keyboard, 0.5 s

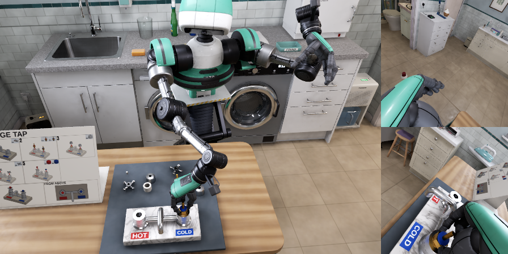R -33 816 572, 0 100 -8, -99 -1 -12, 10, tips 7 29 124, 18 62 125, 7 45 63, -10 42 56, -22 42 51. L 386 443 828, -50 63 -60, -84 -19 50, 96, tips 15 12 123, 21 -106 124, 4 -106 125, -13 -107 122, -28 -104 102. Base. Camera 923, -1 63 78, 100 1 0

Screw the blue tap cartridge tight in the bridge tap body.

R> r24 w1 q2 l1 z8 thumb -3 -15 2 index -1 15 3 middle 0 0 1 ring 0 0 1 little 0 0 1
